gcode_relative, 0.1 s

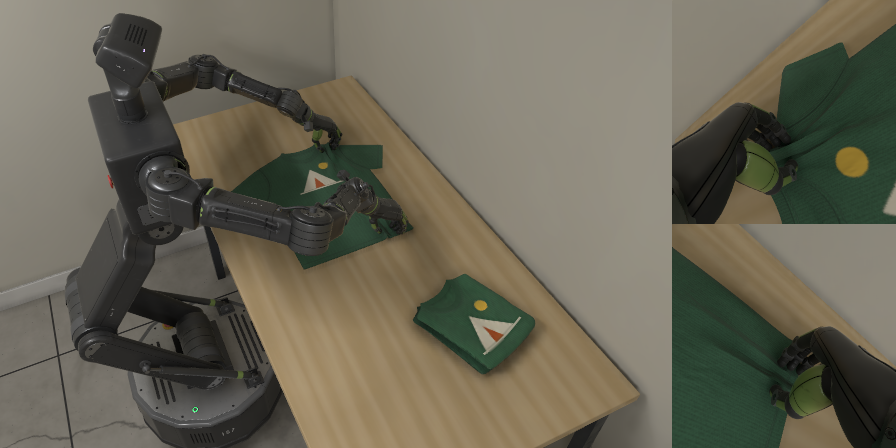R 583 -212 16, 1 1 -100, 100 1 1, 28, tips 16 30 122, 21 72 125, 4 75 124, -12 75 122, -27 77 109. L 581 201 15, 1 -1 -100, -100 0 -1, 26, tips 16 -32 122, 21 -71 124, 4 -75 124, -12 -75 122, -27 -77 109. Base. Camera -5 -1287 1261, 27 65 -71, 91 -41 -3

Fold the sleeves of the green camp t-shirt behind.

T1 G91 G1 X-0.8 Y-0.7 Z-0.6 A0.0 B0.0 C0.0 S0.0
T1 M100 (thumb) -0.3 -3.5 2.3
T1 M100 (middle) 0.0 -1.1 0.2
T1 M100 (ring) 0.0 -2.6 0.0
T1 M100 (little) 0.0 -3.6 0.0
T2 G91 G1 X-1.0 Y0.3 Z-0.9 A0.0 B0.0 C0.0 S0.0
T2 M100 (thumb) -0.1 4.0 2.9
T2 M100 (middle) 0.0 1.7 0.5
T2 M100 (ring) 0.0 3.6 0.0
T2 M100 (little) 0.0 3.6 0.0
